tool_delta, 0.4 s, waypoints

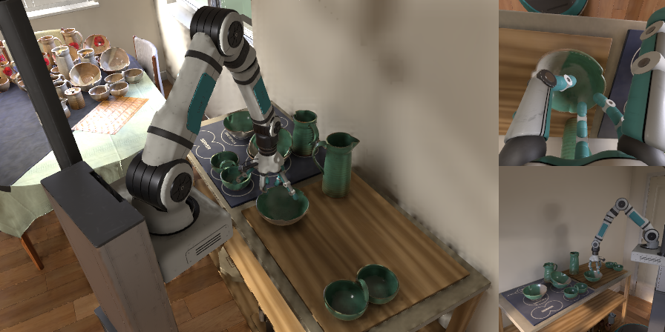R 13 926 1083, 0 100 0, 40 0 92, 41, tips 0 -29 146, 113 -37 129, 17 23 147, -17 23 147, -109 -35 133. Base. Camera 1900, -4 61 79, 100 6 0

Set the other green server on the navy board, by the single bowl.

R373417499500499539499t500500500i500500500m500500500r500500500l496499496 B500500500
